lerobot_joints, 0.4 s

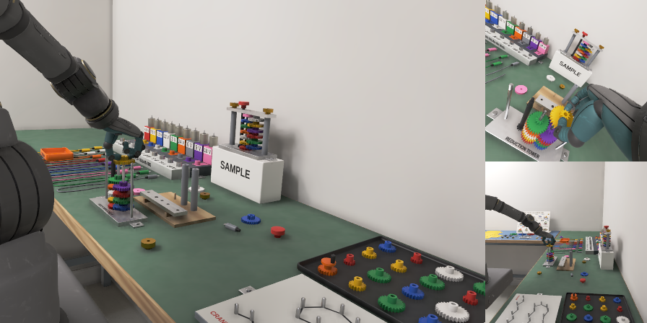R joints -117 25 -66 112 -15 27 81, 359 373 124, 7 26 -96, 100 -8 5, 6, tips 14 25 90, 15 51 92, 6 37 56. Torso joints 521. Base. Camera 12 -465 333, 61 76 -22, 79 -61 7
{"j1.pos": -117.3, "j2.pos": 24.8, "j3.pos": -65.7, "j4.pos": 111.7, "j5.pos": -15.1, "j6.pos": 26.6, "j7.pos": 81.2, "grip.pos": 7, "thumb_x.pos": 14.1, "thumb_y.pos": 25.5, "thumb_z.pos": 90.1, "index_x.pos": 14.9, "index_y.pos": 50.9, "index_z.pos": 92.0, "middle_x.pos": 5.8, "middle_y.pos": 37.4, "middle_z.pos": 56.0, "t1.pos": 521.3, "forward.pos": 0.0, "left.pos": 0.0, "turn_left.pos": 0.0}

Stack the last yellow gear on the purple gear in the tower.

{"j1.pos": -114.9, "j2.pos": 23.3, "j3.pos": -63.3, "j4.pos": 113.1, "j5.pos": -15.5, "j6.pos": 22.8, "j7.pos": 77.3, "grip.pos": 3, "thumb_x.pos": 14.2, "thumb_y.pos": 27.5, "thumb_z.pos": 89.2, "index_x.pos": 15.2, "index_y.pos": 48.4, "index_z.pos": 90.9, "middle_x.pos": 5.8, "middle_y.pos": 37.4, "middle_z.pos": 55.6, "t1.pos": 521.3, "forward.pos": 0.0, "left.pos": 0.1, "turn_left.pos": 0.0}
